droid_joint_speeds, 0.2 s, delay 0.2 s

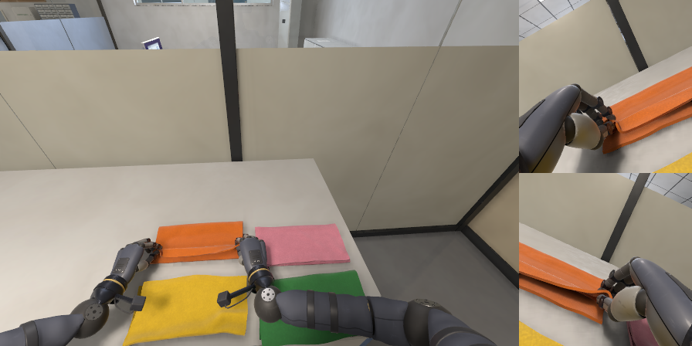R joints 38 20 -88 97 -42 -60 108, 522 66 829, 58 35 -73, 77 6 64, 0, tips 17 46 122, 21 59 126, 3 53 124, -12 50 121, -28 51 110. L joints 10 69 -56 106 -66 -38 142, 508 332 827, 64 -19 -74, -76 -7 -64, 0, tips 17 -46 122, 25 -58 126, 4 -54 124, -12 -50 122, -28 -52 110. Torso joints 713. Base. Head 0 38. Camera 137 0 1437, 79 0 -62, 0 -100 0

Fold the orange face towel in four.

[0.01, 0.00, 0.01, 0.01, 0.04, 0.00, -0.02, 1.00, -0.002, -0.018, 0.013, 0.001, 0.008, 0.005, 0.000, 0.006, 0.004, 0.000, 0.000, 0.000, 0.000, 0.005, 0.000, 0.01, 0.01, 0.00, 0.01, 0.05, 0.02, -0.03, 1.00, -0.005, 0.013, 0.014, 0.002, -0.011, 0.008, 0.001, -0.005, 0.004, 0.000, 0.000, 0.000, 0.000, 0.000, 0.000, 0.000, 0.000, 0.000, 0.00, 0.00, 0.00]
